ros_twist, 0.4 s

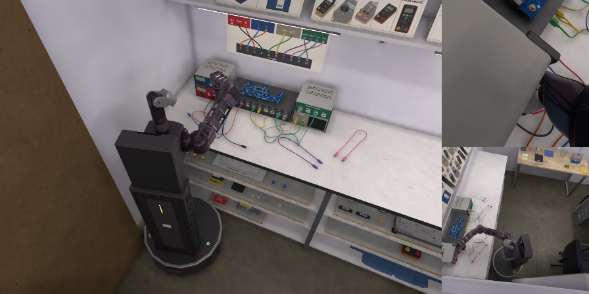R 615 -135 851, 28 51 -81, -22 -79 -57, 6, tips 13 30 104, 17 50 105, 2 47 106, -11 42 102, -23 43 92. Base. Camera -845 -472 2125, 64 14 -76, 19 -98 -3

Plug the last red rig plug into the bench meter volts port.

twist: {linear: {x: 0.010, y: -0.007, z: -0.004}, angular: {x: 0.00, y: 0.00, z: 0.00}}
gripper: {position: 0.000}
thumb: {thumb_x: 0.000, thumb_y: 0.000, thumb_z: 0.000}
index: {index_x: 0.000, index_y: 0.000, index_z: 0.000}
middle: {middle_x: 0.000, middle_y: 0.000, middle_z: 0.000}
ring: {ring_x: 0.000, ring_y: 0.000, ring_z: 0.000}
little: {little_x: 0.000, little_y: 0.000, little_z: 0.000}
cmd_vel: {linear: {x: 0.000, y: 0.000}, angular: {z: 0.000}}
